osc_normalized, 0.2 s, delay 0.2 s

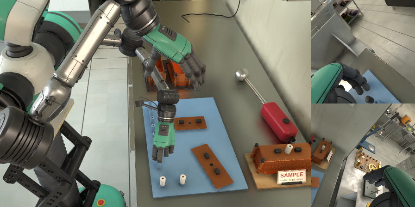R 480 -131 578, 0 0 -100, 100 0 0, 96, tips 15 -12 123, 21 106 124, 4 106 125, -13 107 122, -28 104 102. L 433 7 102, 0 0 -100, -3 100 0, 27, tips 15 -25 124, 24 -66 126, 6 -68 126, -10 -40 66, -21 -40 59. Base. Camera 533 -667 990, -12 72 -68, 98 18 1

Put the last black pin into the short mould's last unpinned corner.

[0.000, 0.000, 0.000, 0.000, 0.000, 0.000, -1.00, 0.000, 0.000, 0.000, 0.000, 0.000, 0.000, 0.000, 0.000, 0.000, 0.000, 0.000, 0.000, 0.000, 0.000, 0.000, -0.003, 0.000, -0.012, 0.000, 0.000, 0.000, 0.79, 0.000, -0.026, 0.001, -0.003, 0.028, 0.001, 0.000, 0.024, 0.000, 0.000, 0.000, 0.000, 0.000, 0.000, 0.000, 0.000, 0.000, 0.000]
